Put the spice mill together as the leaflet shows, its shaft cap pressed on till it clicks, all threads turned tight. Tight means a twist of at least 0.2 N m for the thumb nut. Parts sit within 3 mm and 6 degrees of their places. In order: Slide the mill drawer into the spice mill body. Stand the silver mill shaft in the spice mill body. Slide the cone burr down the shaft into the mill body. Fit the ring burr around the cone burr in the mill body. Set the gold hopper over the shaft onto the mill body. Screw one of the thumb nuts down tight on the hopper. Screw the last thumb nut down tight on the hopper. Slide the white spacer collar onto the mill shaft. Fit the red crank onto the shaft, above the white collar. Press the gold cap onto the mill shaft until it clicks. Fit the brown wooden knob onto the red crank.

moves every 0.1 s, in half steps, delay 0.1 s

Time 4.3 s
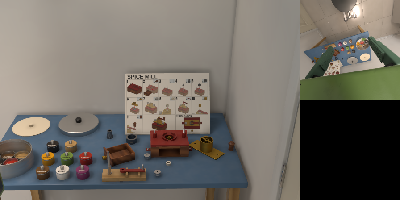C527 R369609506500600500400500505104e366456433

hold
B501500496
B505500487
B510500475
B515500462
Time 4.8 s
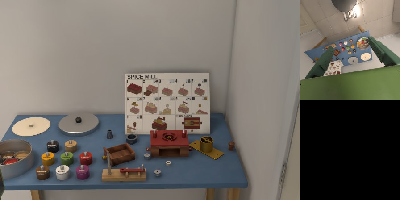C527 R373609508500600500400500509104e367456435

B520501450
B524502440
B527503432
B529505426
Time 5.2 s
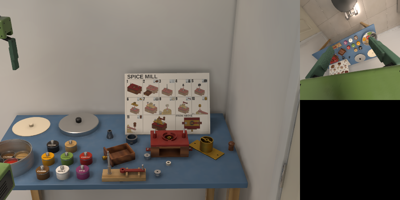C527 R386609514500600500403500523104e370456441

B530506423
B530508422
B528510424
B526511427
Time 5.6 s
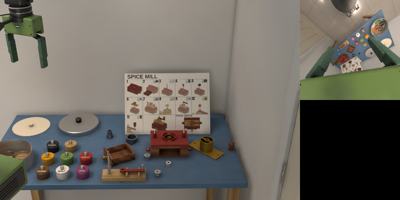C527 R408609520500600500410500544104e375456453

B524511433
B521511441
B516510451
B512508462
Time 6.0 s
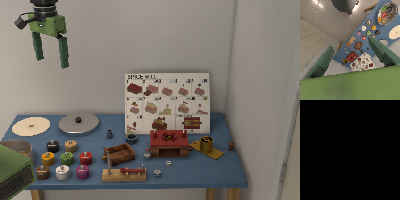C527 R424609521500600500420500560104e380456462

B508505474
B504503487
hold
hold
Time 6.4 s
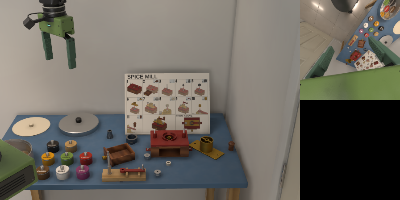C527 R429609520500600500425500566104e381456465

hold
hold
hold
hold
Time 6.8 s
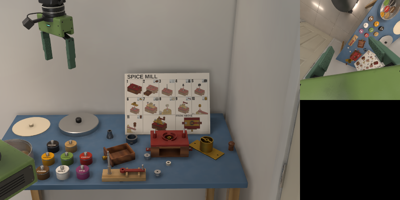C527 R429609520500600500424500565104e381456465

hold
R500502500
R500508500e500508500
R500516500e500516498
R500522500e498526498
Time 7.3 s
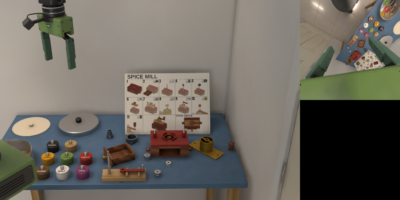C527 R429609520500600500424500566104e382456465

R500528500e498530498
R500538500e500538500
R500544500e502542502
R500550500e505544506
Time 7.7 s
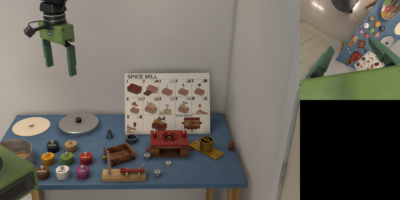C527 R429616520500600500424500566104e382463465

R500552500e507544507
R500548500e505544506
R500542500e500542500
R500540500e498542498
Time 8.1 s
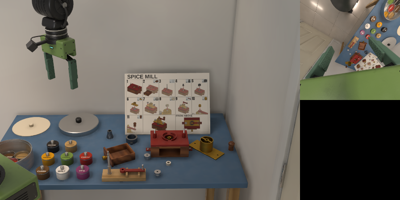C527 R429628520500600500424500566104e383474466

R500542500e500542498
R500542500e500542500
R500544500e502542502
R500542500e500542500
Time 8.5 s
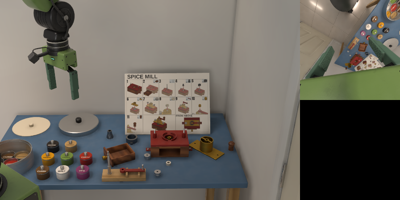C527 R429635520500600500424500566104e383481466

R500542500e500542500
R500540500e500542498
R500540500e498542498
R500540500e498542498
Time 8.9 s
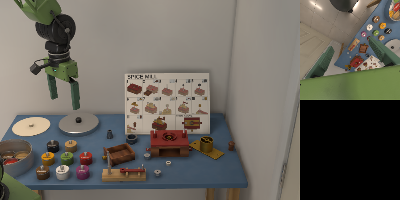C527 R429646520500600500424500566104e383492466

R500542500e500542500
R500542500e500542500
R500542500e500542500
R500540500e498542498
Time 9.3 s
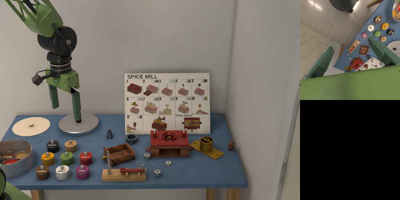C527 R429654520500600500424500566104e383501466

R500542500e500542500
R500542500e500542500
R500544500e500542502
R500542500e500542498
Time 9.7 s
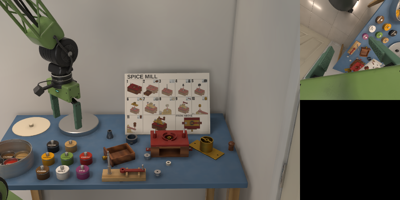C527 R429662520500600500424500566104e383508466

R500542500e500542498
R500542500e500542500
R500542500e500542500
R500542500e500542500
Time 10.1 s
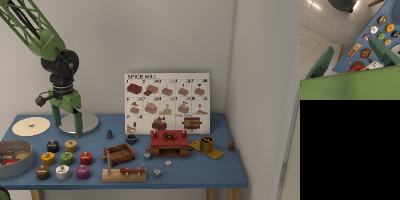C527 R429671520500600500424500566104e383517466

R500540500e498542498
R500540500e498542498
R500542500e500542500
R500544500e500542500
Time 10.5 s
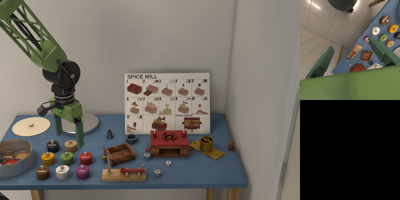C527 R429681520500600500424500566104e383528466

R500544500e500544500
R500542500e500544500
R500540500e498542498
R500534500e495542492
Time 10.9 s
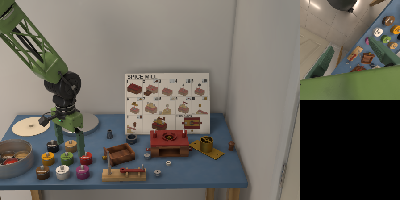C527 R429689520500600500424500566104e383535466

R500528500e491538489
R500520500e493528493
R500512500e498514498
hold
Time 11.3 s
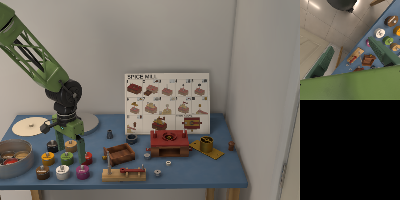C527 R429696520500600500424500566104e381543465

hold
R504504504500500500460
R524510516500494500460
R548518533500488500460
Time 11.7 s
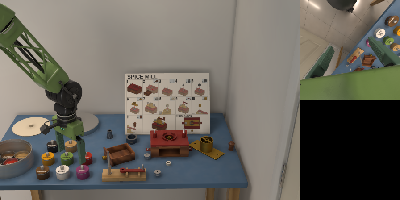C527 R429696520500600500424500565104e382543465

R570528549500484500460
R583532558500480500460
R589534561500478500466
R589534561500478500500
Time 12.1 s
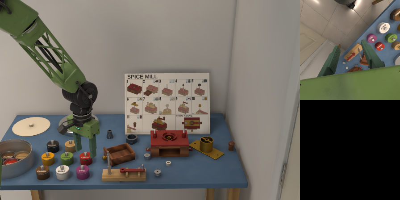C527 R442701530500600500417500556054e395546479

R589534563500478498500
R589534563500478498500
R589532561502478498500
R589532561502478500500
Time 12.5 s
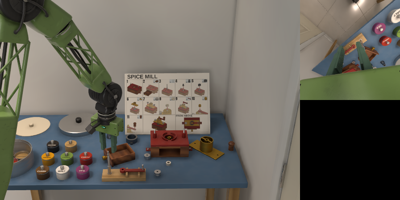C527 R461708543500600499409500542035e413552495

R589534561502478500500
R589534563500478498500
R589534561500478498500
R587534563500478498500
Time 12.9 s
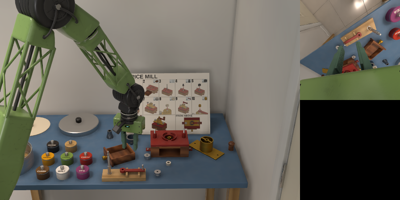C527 R482716558500600499403500525035e433563511

R589536561502478500500
R585538559502478500500
R578546554502480498500
R568550549500484498500
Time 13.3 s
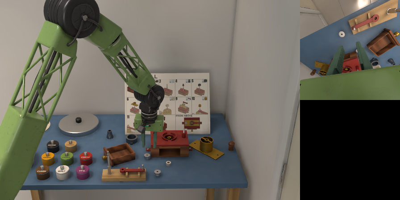C527 R499723569499600500401499511035e444571520

R546546531500490498500
R526540515502494500500
R509522505
hold
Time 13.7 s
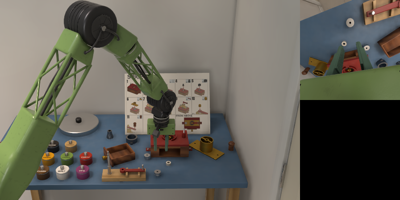C527 R509733577499600500400499502035e454580528

R498500500500500498500
hold
hold
R515514510
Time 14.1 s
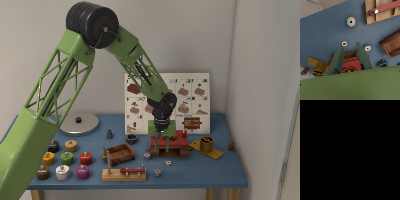C527 R509734577500600500400500501035e455581528

R530530521
R537552526
R533558523
R522554516
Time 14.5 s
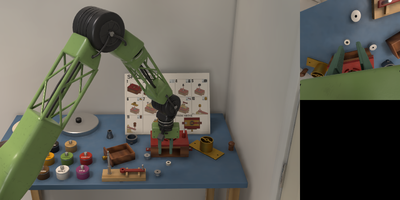C527 R514739580500600500400500502035e460586532

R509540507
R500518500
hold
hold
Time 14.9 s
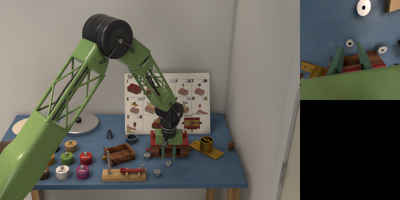C527 R517748582500600500400500502035e465592536

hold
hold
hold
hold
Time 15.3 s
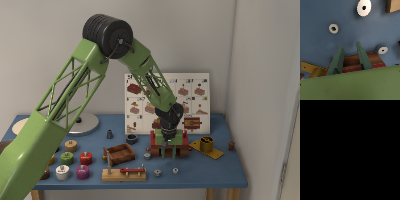C527 R517748582500600500400500502035e465592536

R474488503500512500497
R446476506500524500500
R416472507500536500500
R400482507500546500500
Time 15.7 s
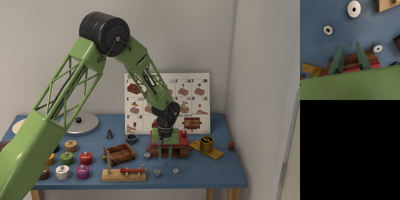C527 R510745583500600500401500513032e458587536

R388488510500550500500
R386488510500550502500
R386492510500550502500
R386492508500552502500
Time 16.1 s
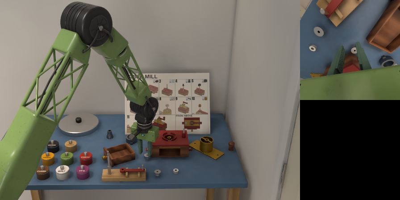C527 R486742585500600500412500548032e444580538

R386494510500552502500
R388494510500552502500
R392494509500548500500
R402494506498544500500
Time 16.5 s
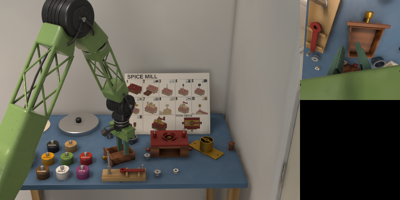C527 R465741586500600500433500574032e433577540

R424494506500536502500
R448498503500524502500
R474498503500512502500
R490500501
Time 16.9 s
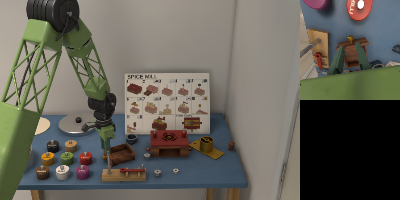C527 R448740588500600500455500589032e422573542

hold
hold
R500518500
R502538500
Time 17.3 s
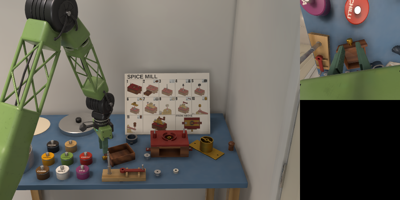C527 R447740588500600500456500590032e422573542

R502548500
R502546498
R500536500
R500528500
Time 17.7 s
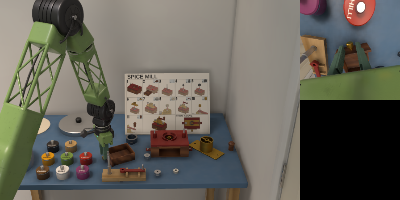C527 R447749587500600500456500590032e426579548

R500512500
R500504500
hold
hold
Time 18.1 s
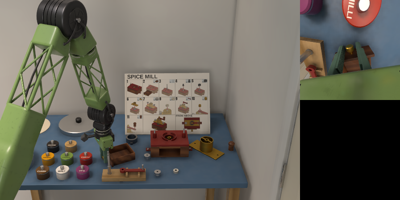C527 R447752587500600500456500590032e427581551

R500500500500500500469
hold
hold
hold
hold
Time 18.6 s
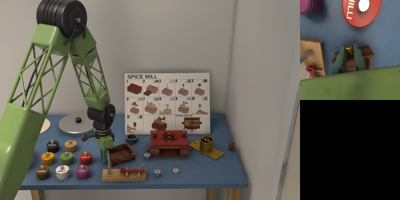C527 R447752588500600500456500590020e427581551

hold
hold
hold
R502472498500498500500
R510442497500496500500
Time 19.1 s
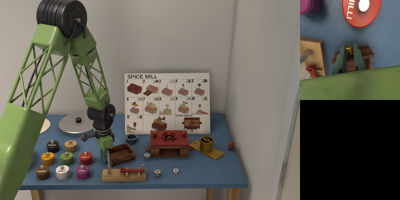C527 R447752587500600500456500590019e427581551

R533422486498486500500
R558424480496474500500
R579432472496466502500
R589442466496460502500
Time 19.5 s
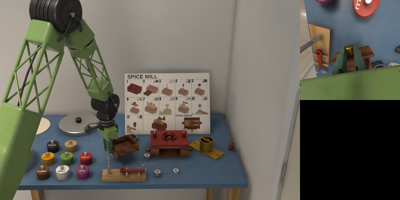C527 R454739585499600499447501585019e426573540

R595456464494458503500
R597462464494456503500
R601466465494456503500
R601466463496456500500
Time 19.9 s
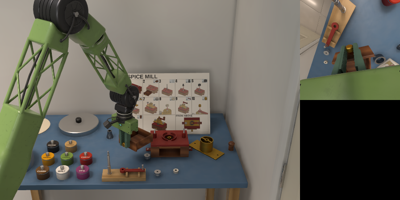C527 R474728578497600495423501564019e433571529

R601468463496456500500
R601468463494454503500
R603478463494454503500
R601490463494456503500
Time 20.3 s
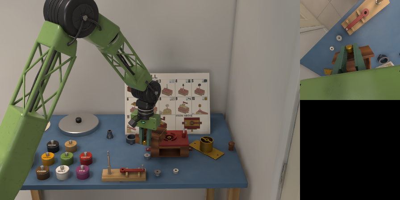C527 R498720569497599490405501532019e445572522

R595518466496458500500
R585548471496462500500
R558574480496474500500
R531586489498486500500
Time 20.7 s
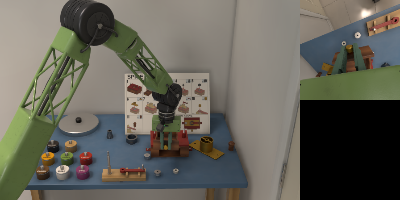C527 R517726562499599486400499503019e458580523

R512578497
R504560500
R498548500
R498538500
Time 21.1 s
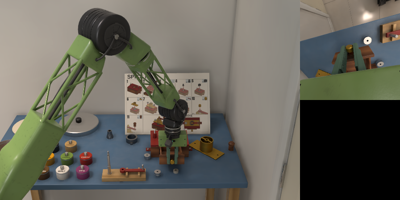C527 R520741561500599485400500499019e465587528

R500522500
hold
hold
hold
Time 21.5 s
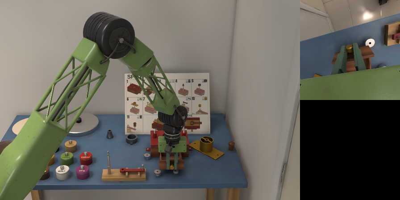C527 R520746561500599486400500499019e467589529

R498500502
R499500508
R499498510
R501498512
R501500512
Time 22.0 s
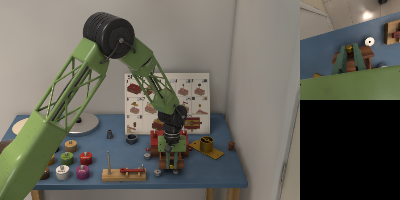C527 R519746563500599485400500499019e466589530

R499502512
R499500510
R499498512
R499500512
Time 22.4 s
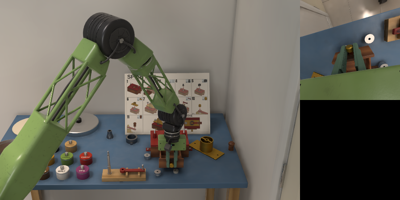C527 R520746565500599486400500499019e466590531

R499502512502500500500
R501504512504500500500
R501506512506500499500
R501506510508500499500
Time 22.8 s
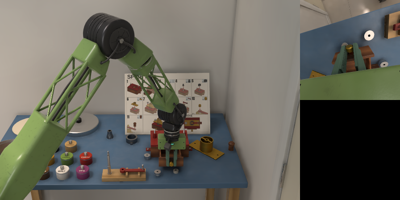C527 R519746568500599487400500500019e466591532

R499506510506500499500
R499506512506500499500
R499504514
R501502508504500502500
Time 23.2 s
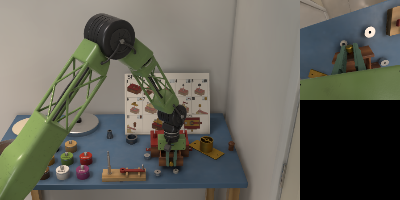C527 R519748570500600491400500499019e467591533

hold
hold
hold
R499502512504500500500
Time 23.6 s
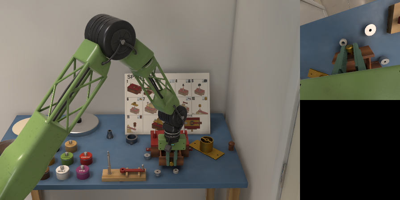C527 R520748571500600493400499500019e467591532

R499506526506500499500
R500510540508500499500
R501510548510500499500
R500506554
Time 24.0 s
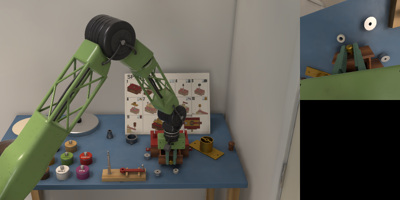C527 R519749576500600496400500499019e467593534

R498502555
R499502544502500500500
R501502528
R502500518
